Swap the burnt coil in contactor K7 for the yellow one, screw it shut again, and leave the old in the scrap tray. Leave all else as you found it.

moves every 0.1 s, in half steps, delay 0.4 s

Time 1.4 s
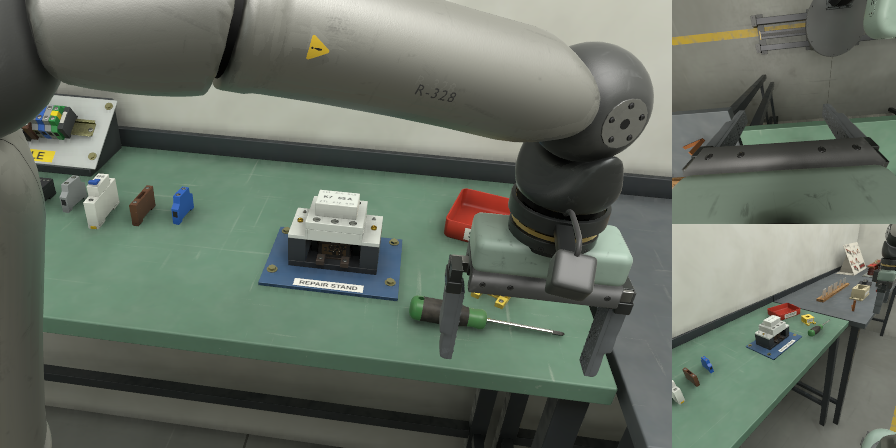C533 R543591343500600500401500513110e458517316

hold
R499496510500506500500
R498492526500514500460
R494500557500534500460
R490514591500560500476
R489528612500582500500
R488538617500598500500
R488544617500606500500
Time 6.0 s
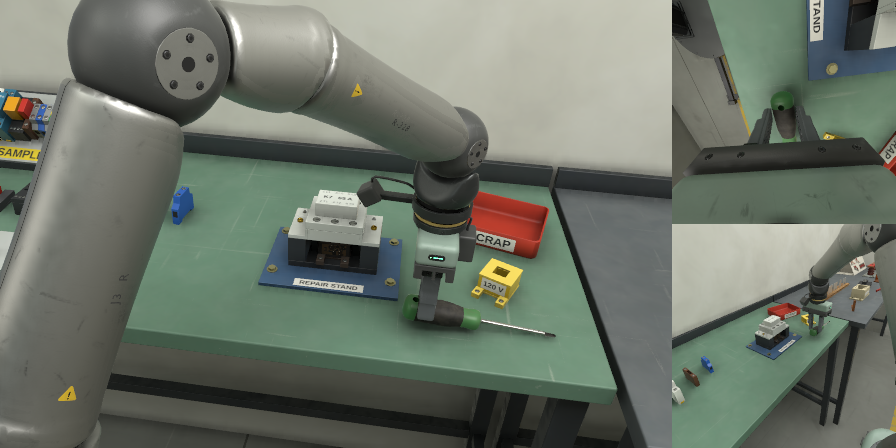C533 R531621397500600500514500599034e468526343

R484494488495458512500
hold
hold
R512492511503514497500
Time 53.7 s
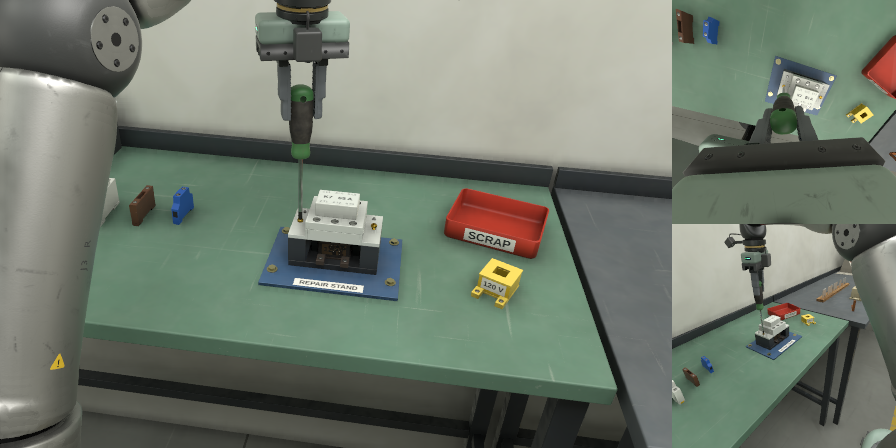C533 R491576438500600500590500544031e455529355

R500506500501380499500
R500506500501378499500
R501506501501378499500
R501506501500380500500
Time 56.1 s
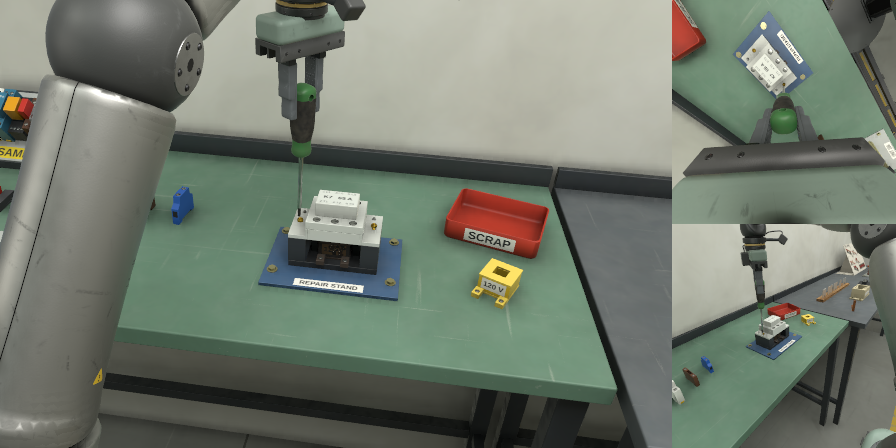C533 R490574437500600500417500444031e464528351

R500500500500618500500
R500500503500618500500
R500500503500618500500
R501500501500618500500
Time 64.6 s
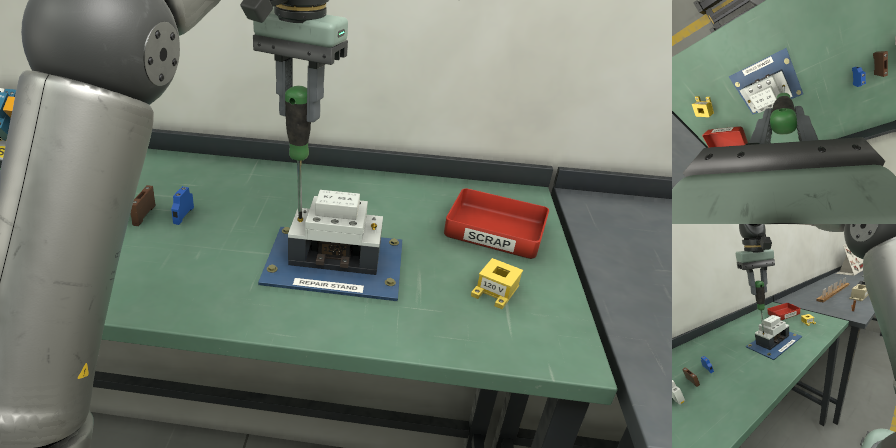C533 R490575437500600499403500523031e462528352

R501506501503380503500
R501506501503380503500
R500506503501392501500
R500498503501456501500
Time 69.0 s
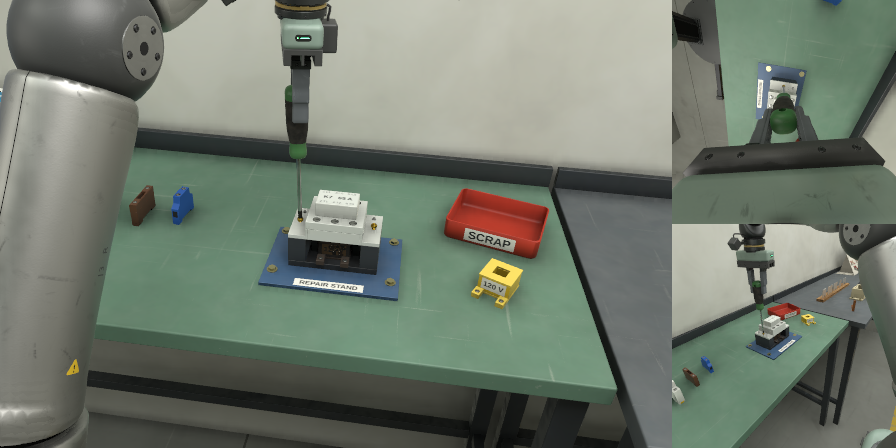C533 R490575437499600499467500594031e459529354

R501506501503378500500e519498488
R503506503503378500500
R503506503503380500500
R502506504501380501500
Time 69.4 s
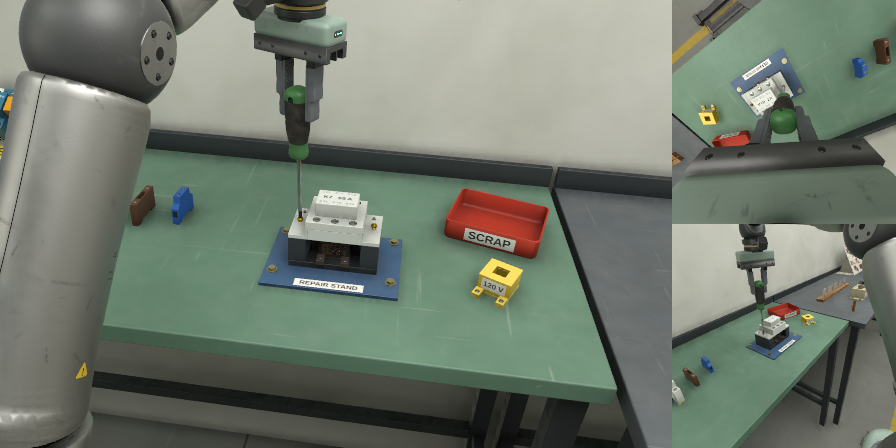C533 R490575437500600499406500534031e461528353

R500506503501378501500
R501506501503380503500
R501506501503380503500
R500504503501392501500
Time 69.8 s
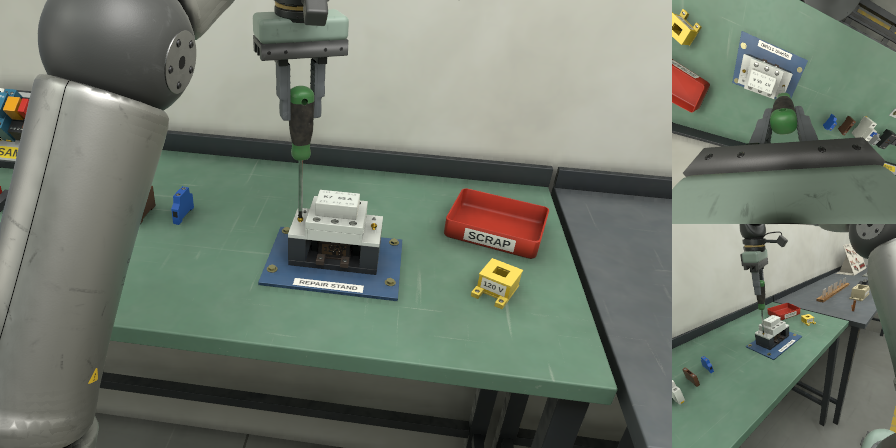C533 R491575437501600499415500447031e465529352

R499498504501456501500
R499492501501530501500
R497490503501580501500
R497494500501606501500
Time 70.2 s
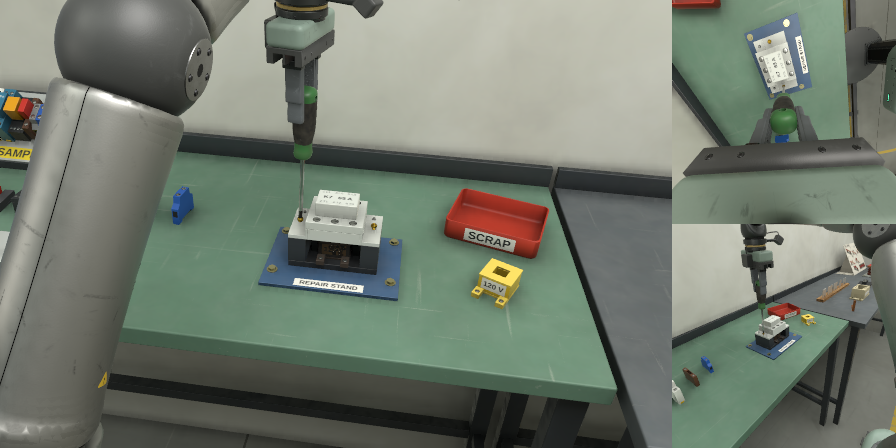C533 R491575437501600500484500401031e468529350

R500498500500616500500
R499498501500616500500
R499500501500618500500
R499500501500618500500
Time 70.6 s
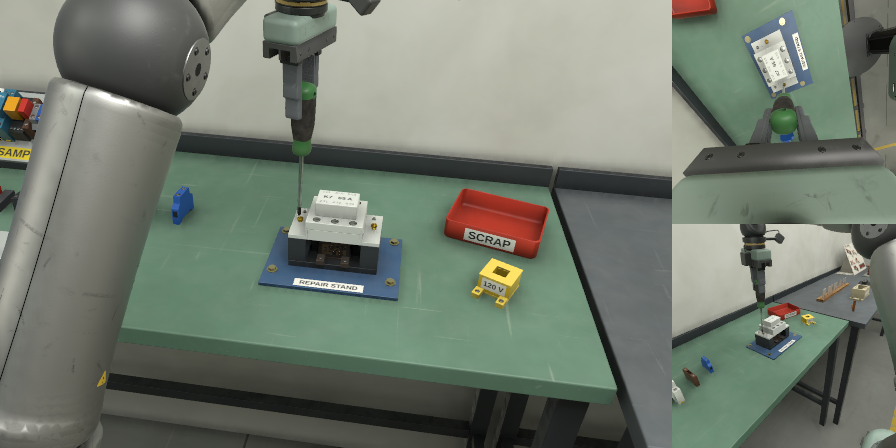C533 R491574437500600500439500420031e466529351

R499500501500618500500
R499500501500618500500
R500500500500618500500
R501500501500618500500
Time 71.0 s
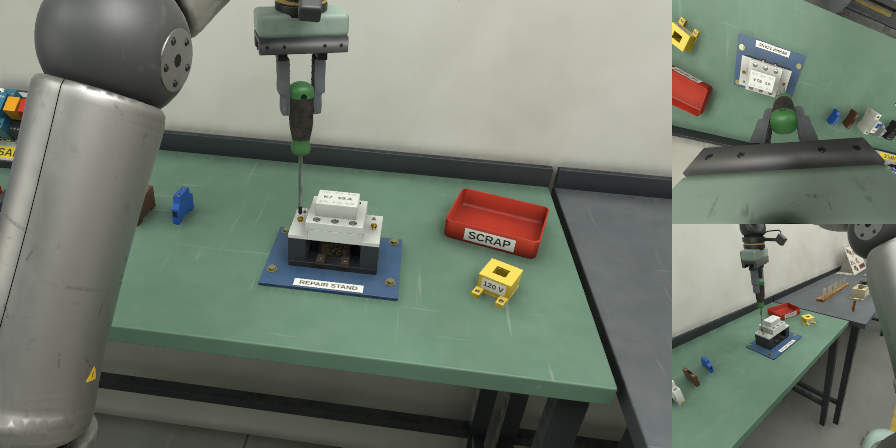C533 R491574437500600500400500497031e463529352

R501500501500618500500
R501500501500618500500e496500504
R500498500500618500500
R501498501500620500500
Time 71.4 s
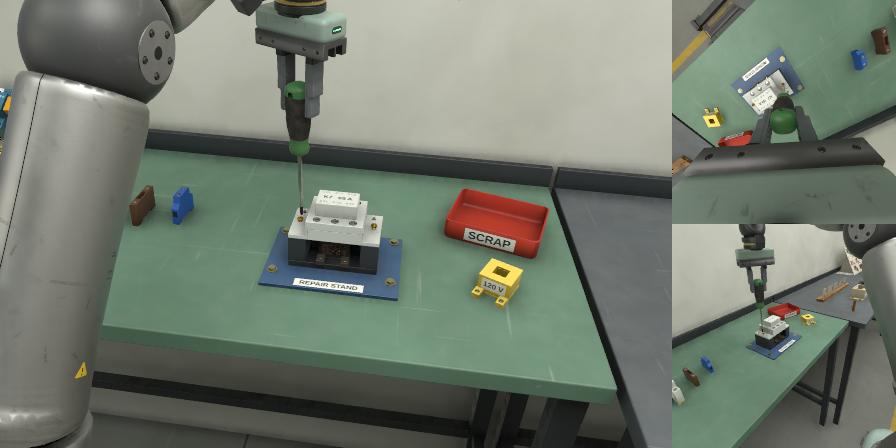C533 R491574438500600500435500576031e460529353

R500500503500618500500
R501500501500618500500
R501500499500618500500
R501500499500618500500
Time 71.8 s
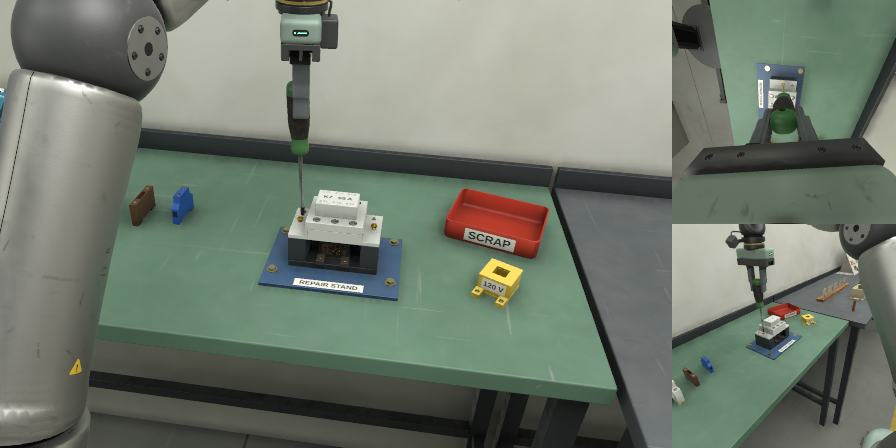C533 R491574438500600500519500598031e458529355

R501500499501618499500
R501500499501610499500
R501508499500568500500
R500514500500524500500
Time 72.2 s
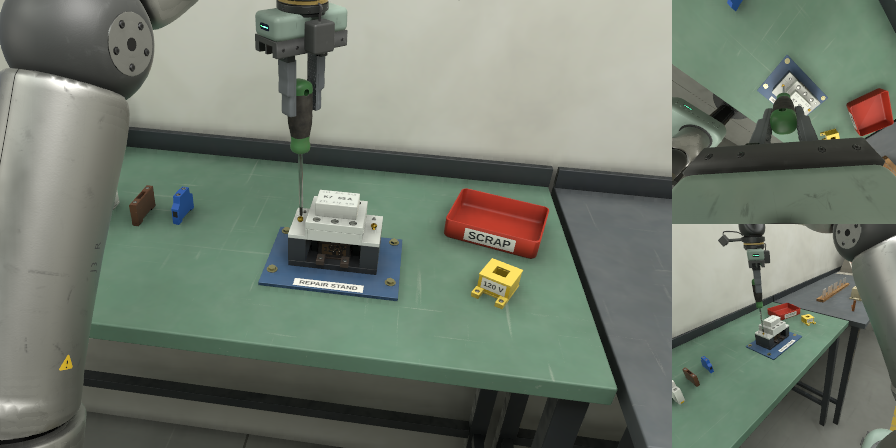C533 R491574438500600500589500546031e455529356

R500510500500504500500
R500506500
hold
hold
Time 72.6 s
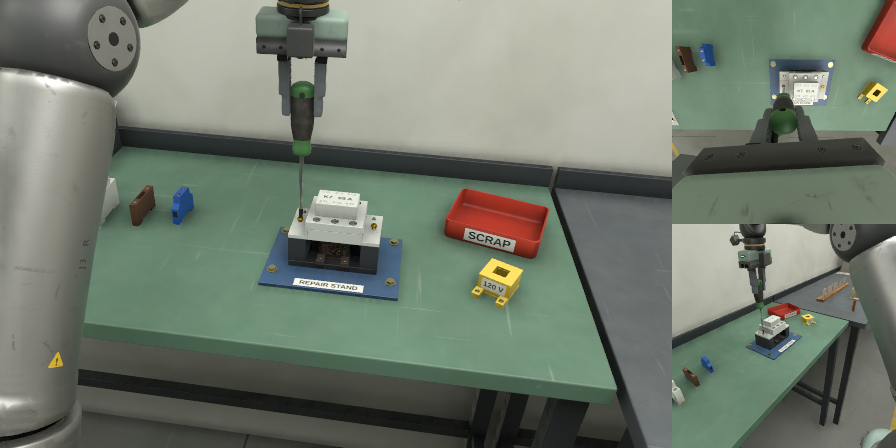C533 R491575438500600500600500495031e453529356

R500506500500470500500
R500506500500440500500
R501506501500412500500
R500506503499390499500
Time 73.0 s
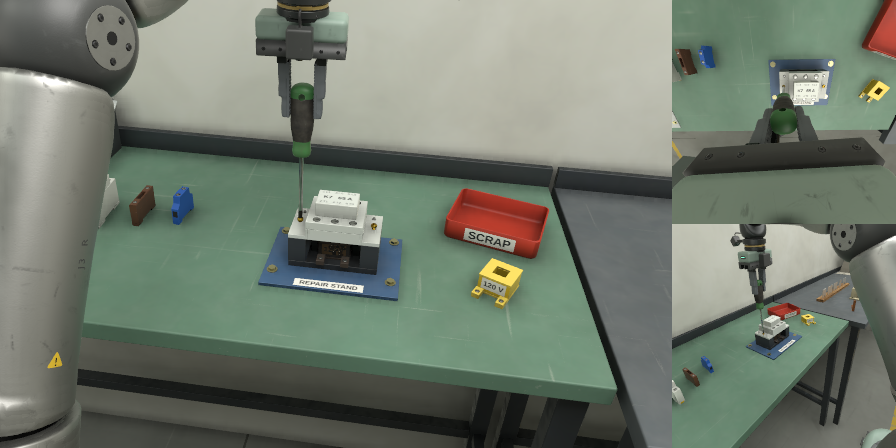C533 R491575438500600500600500494031e453529356

R500506503499380499500
R500506500500380500500
R500506500501380499500
R500506500501380499500
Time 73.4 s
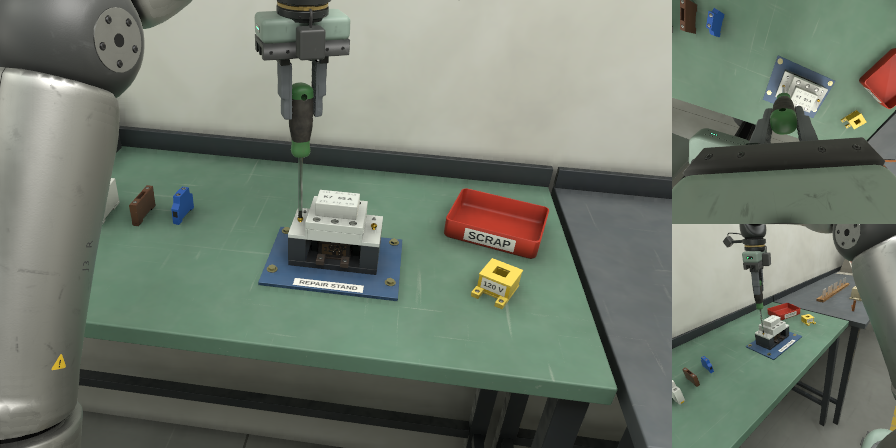C533 R491575438500600500585500553031e455529356

R501506501501380499500
R501506501501378499500
R501506501501378499500
R501506501501380499500
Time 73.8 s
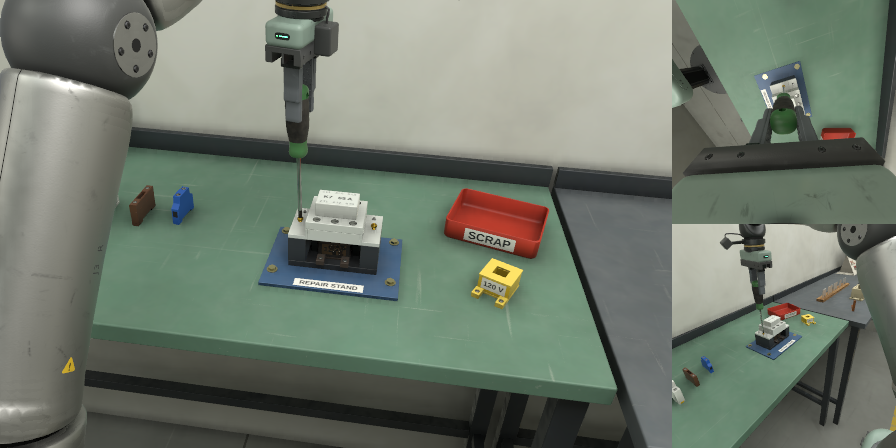C533 R490575438500600500512500599031e458528354

R503506503503380500500
R501506501503378500500
R503506503503380500500
R501506501503380500500e519498488
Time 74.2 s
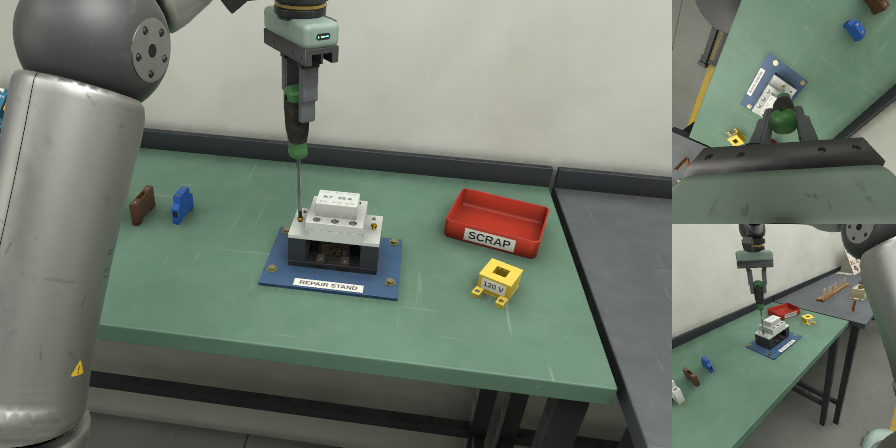C533 R490575437500600499430500571031e460528353

R503506503503378500500
R503506503504378501500
R502506504501380501500
R500506503501380501500
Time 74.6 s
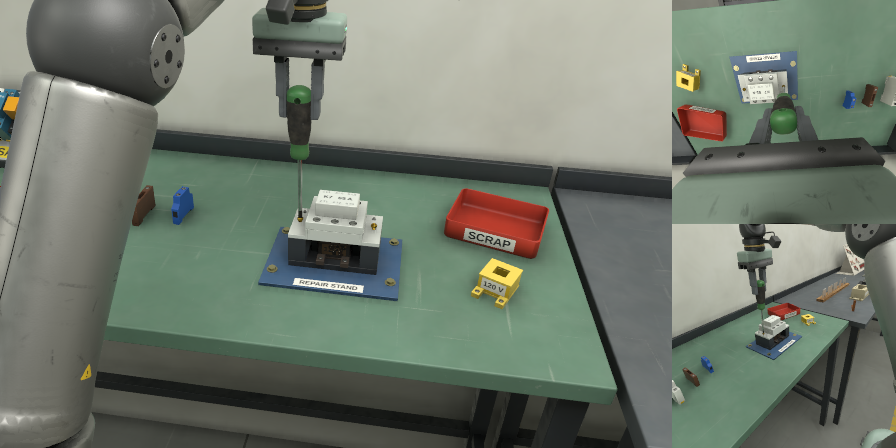C533 R490575437500600499401500490031e464529352

R500506503501378501500
R500504503503392503500
R500498503501458501500
R499492501501530501500
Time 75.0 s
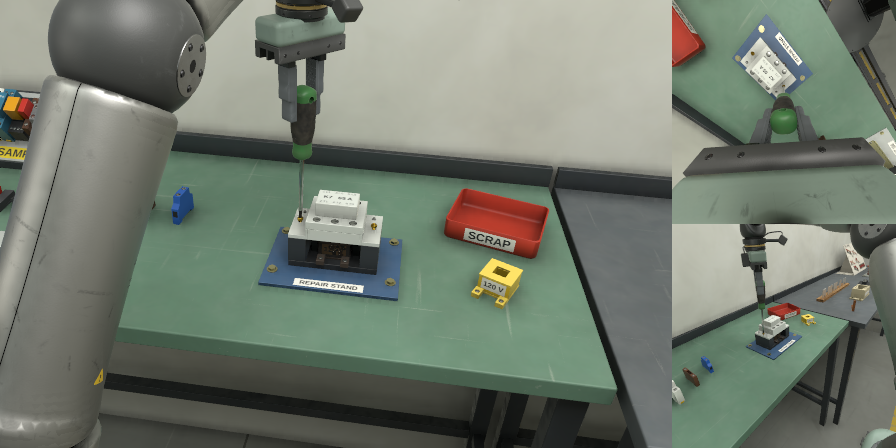C533 R491575437501600499446499416031e467529351

R499490501501580501500
R499494501501606501500
R499498501500616500500
R497500500500616500500
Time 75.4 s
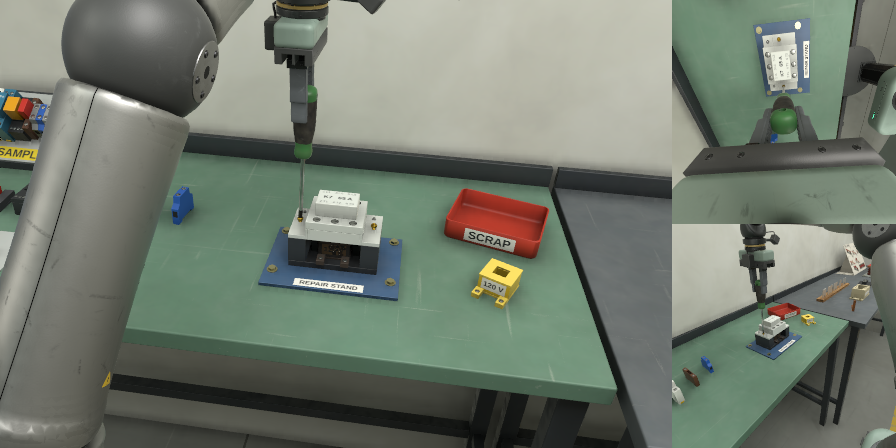C533 R491575437501600499475499403031e468529351

R497500500500618500500
R499498501500618500500
R499498501500618500500
R500500500500618500500
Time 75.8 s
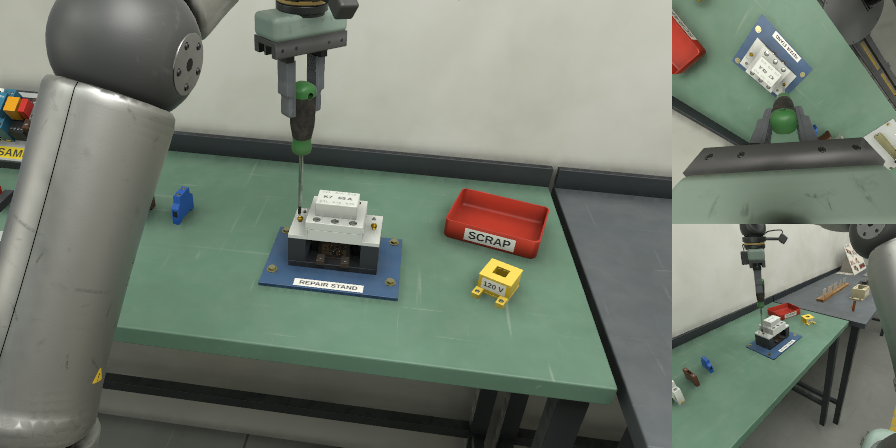C533 R491574437500600500411500454031e465529352

R501500501500618500500
R500500503500618500500
R500500503500618500500
R501500501500618500500
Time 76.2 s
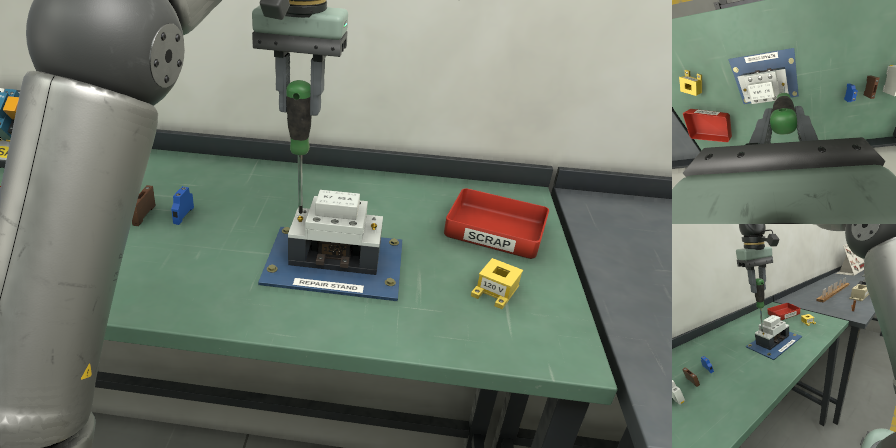C533 R490574437500600500409500541031e461528353

R501500501500618500500
R501500501500618500500e494500503
R500500500500618500500
R503500500500618500500
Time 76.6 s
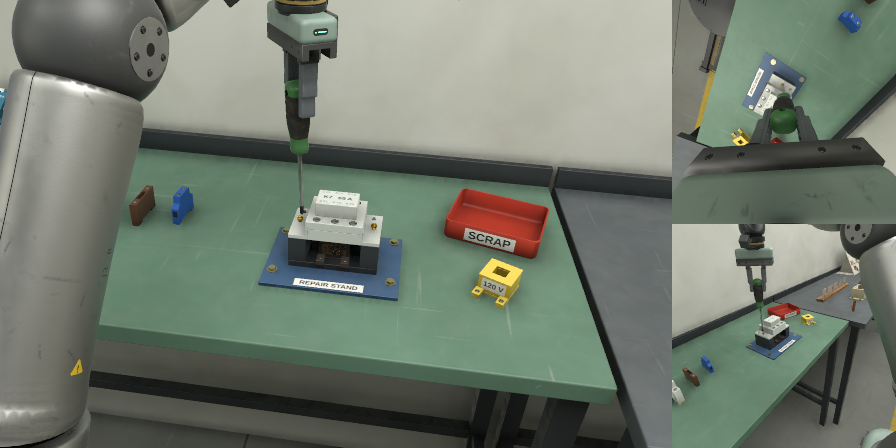C533 R491574438500600500474500597031e459529354

R500498500500618500500
R501498499500618500500
R503500497500618500500
R501502499500610500500
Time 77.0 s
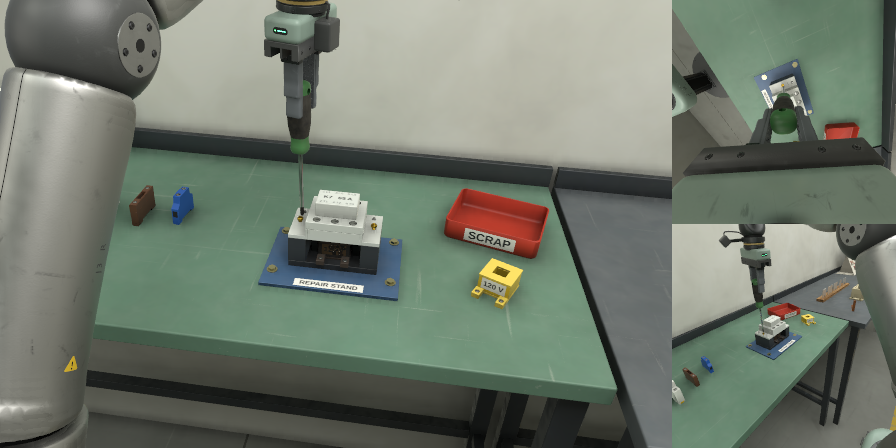C533 R491574438500600500560500580031e457529355

R500508500500570500500
R500514500
hold
R500506500500500500500
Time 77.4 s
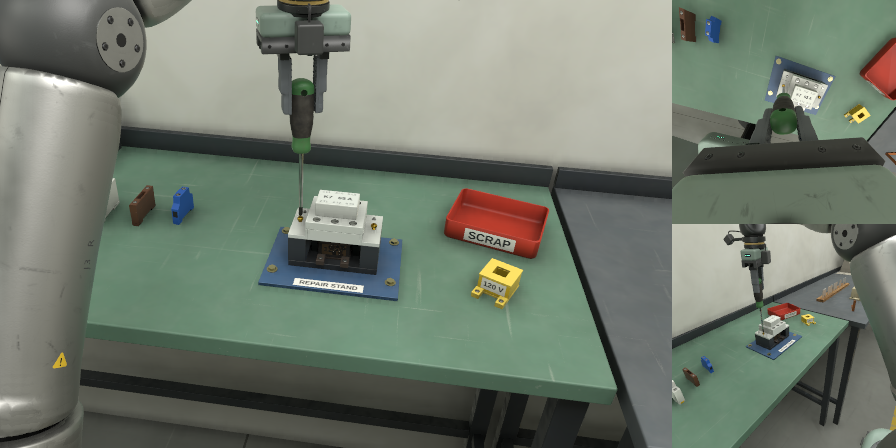C533 R491574438500600500600500506031e454529357

hold
hold
R500506500499470499500
R499506501499440499500
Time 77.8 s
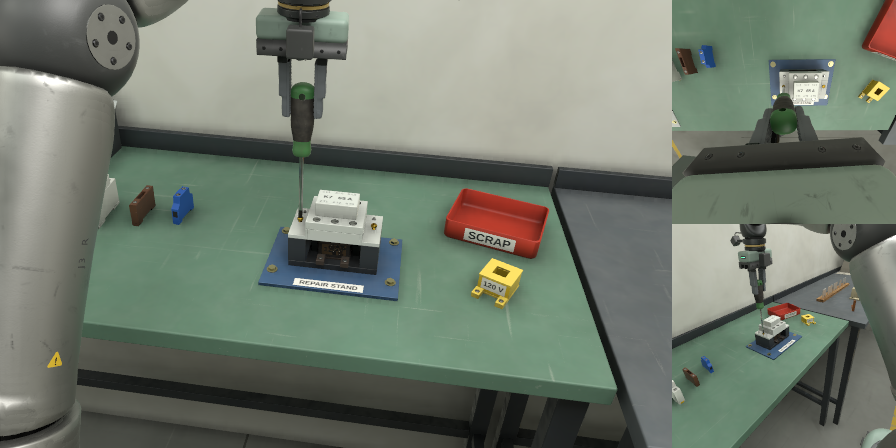C533 R491575438500600500600500495031e453529356

R501506501500412500500
R501506501500390500500
R501506501500382500500
R501506501500380497500
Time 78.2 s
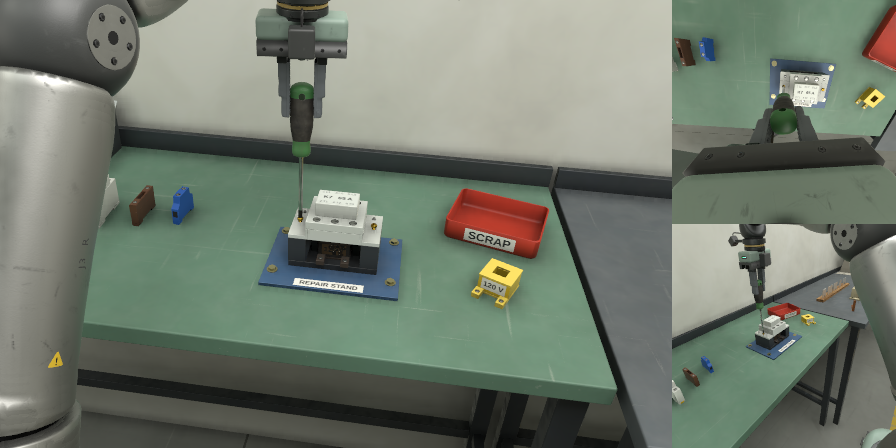C533 R491575438500600500599500516031e454529356

R501506501501378499500
R501506501501380499500
R501506501501380499500
R501506501503378497500
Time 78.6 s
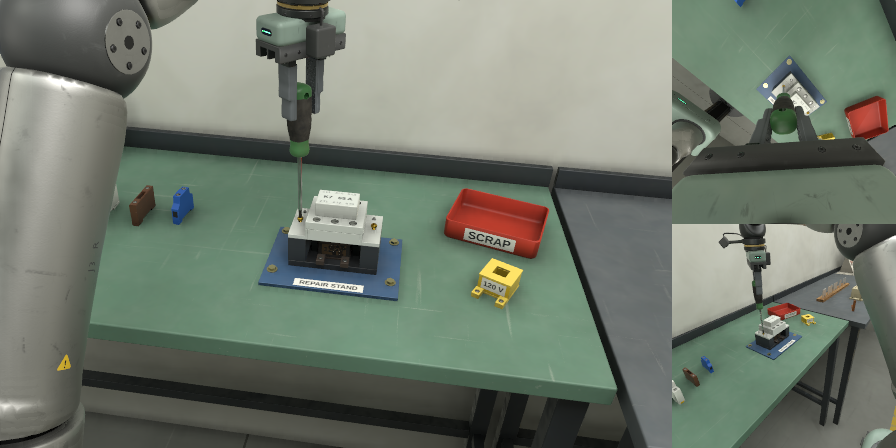C533 R491575438499600500553500584031e456529355

R501506501503380497500
R501506501501380499500
R503506503503380500500
R503506503503378500500
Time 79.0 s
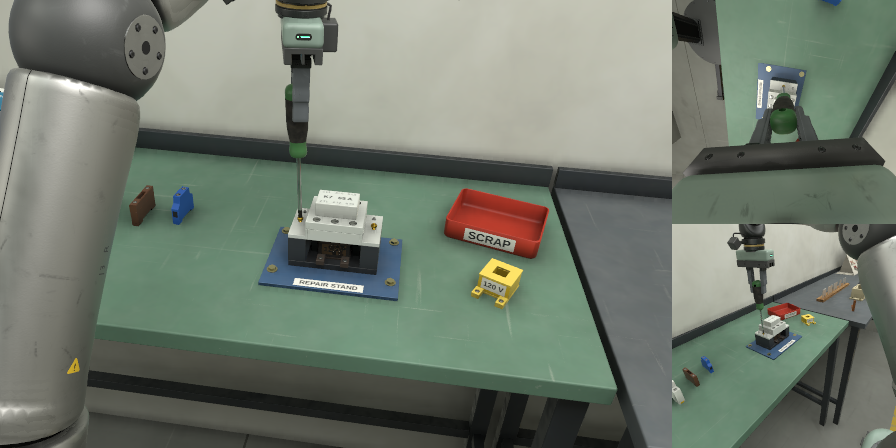C533 R490575437499600499467500594031e459528354

R501506501503378500500e518498487
R501506501503380500500
R503506503504380501500
R502506504503378500500
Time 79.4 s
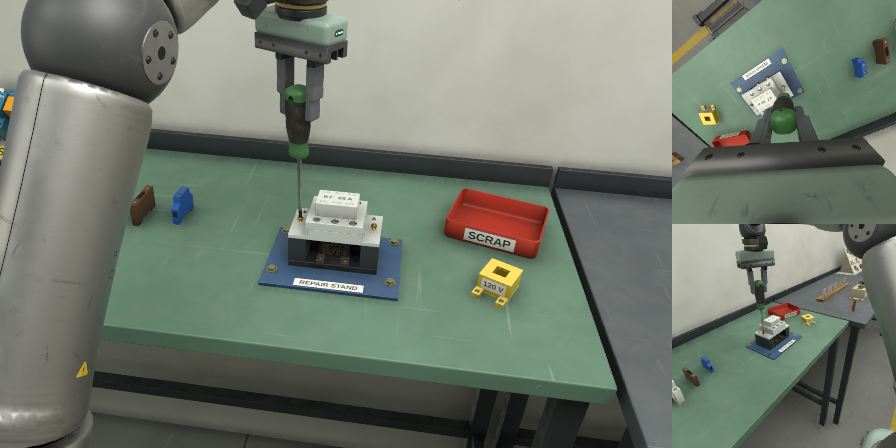C533 R490575437499600499406500533031e462528353

R502506504503378500500
R502506504501380501500
R503506503503380503500
R501504501503392503500
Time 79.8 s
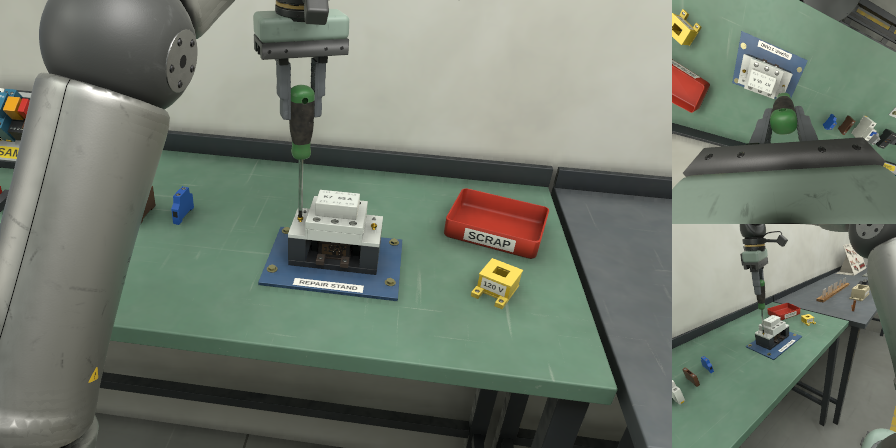C533 R491575437500600499415500447031e465529352

R499498501501456501500
R497492503501530501500
R497490503501580501500
R499494501503606500500
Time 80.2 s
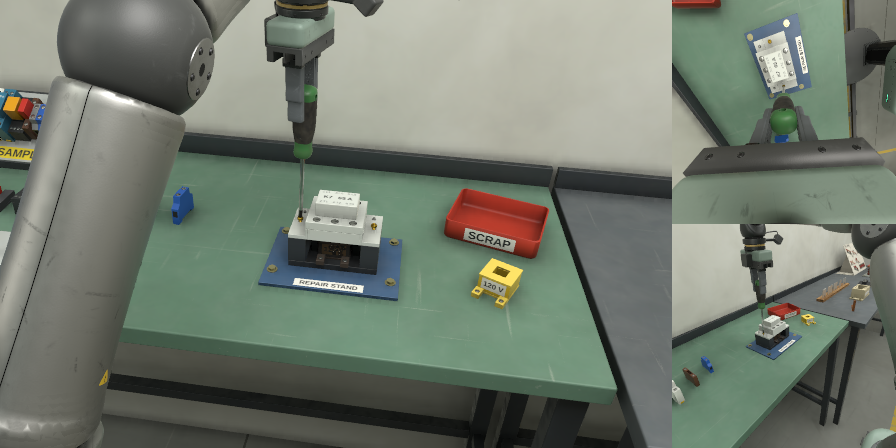C533 R491575437500600500484500401031e468529350

R500498500500616500500
R497498500500618500500
R499500501500618500500
R499500501500618500500
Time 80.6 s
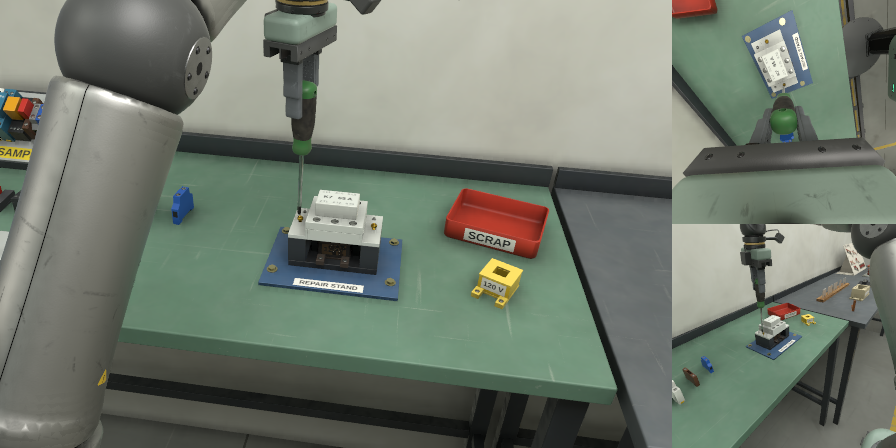C533 R491574437500600500440500420031e466529351

R500500500500618500500
R499500501500618500500
R499500501500618500500
R501500501500620500500
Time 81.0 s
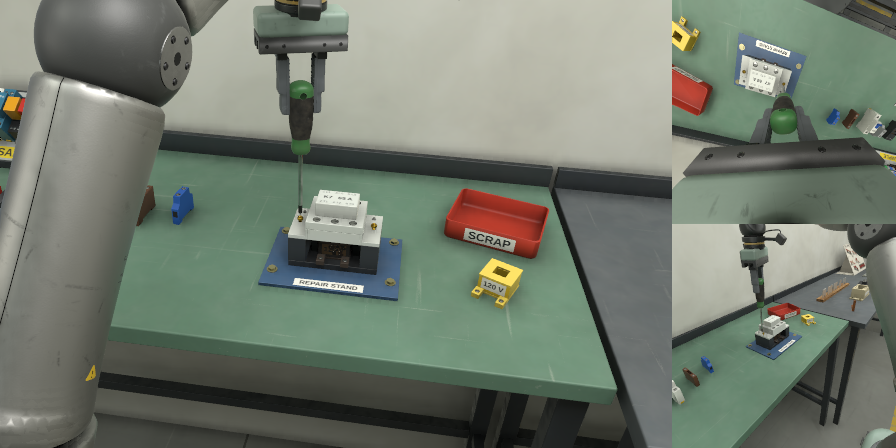C533 R491574438500600500400500497031e463528352

R501500501500618500500
R501500501500618500500e496502504
R500500503500618500500
R501498501501618501500
